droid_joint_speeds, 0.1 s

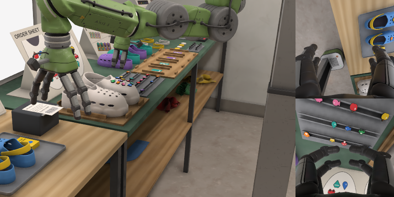R joints 5 16 22 65 142 115 33, 600 -243 73, 15 -1 -99, -24 97 -5, 19, tips 19 -18 130, 18 17 130, -18 17 131, -18 -17 130. L joints 50 15 69 23 128 138 -117, 414 594 227, 0 0 -100, 97 -26 0, 126, tips 18 74 147, 18 -74 147, -18 -74 147, -18 74 147. Torso joints 788. Base. Camera -87 1448 626, 28 -89 -36, -95 -32 4

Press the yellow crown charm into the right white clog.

[0.19, 0.43, -0.34, -0.41, 0.24, -0.37, 0.63, 0.85, 0.000, 0.000, 0.000, 0.000, 0.000, 0.000, 0.000, 0.000, 0.000, 0.000, 0.000, 0.000, 0.00, 0.01, -0.01, 0.00, 0.00, 0.00, 0.00, 0.00, 0.000, 0.000, 0.000, 0.000, 0.000, 0.000, 0.000, 0.000, 0.000, 0.000, 0.000, 0.000, 0.000, 0.000, 0.000, 0.00]
